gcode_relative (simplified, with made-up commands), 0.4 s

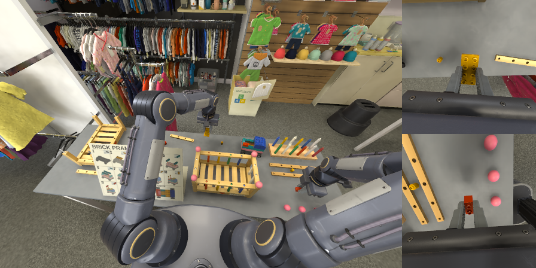R 303 -440 98, 0 0 -100, -99 12 0, 15. L 572 22 154, 0 0 -100, 12 99 0, 25. Base. Camera 49 8 769, 62 6 -78, 10 -100 0

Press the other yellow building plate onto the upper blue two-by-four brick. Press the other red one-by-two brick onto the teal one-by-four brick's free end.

T1 G91 G1 X0.2 Y-0.8 Z-0.5 A0.0 B0.0 C0.0 S6.7
T2 G91 G1 X0.2 Y-0.8 Z-0.1 A0.0 B0.0 C0.0 S12.6
M100 (base) 0.8 -109.4 0.2
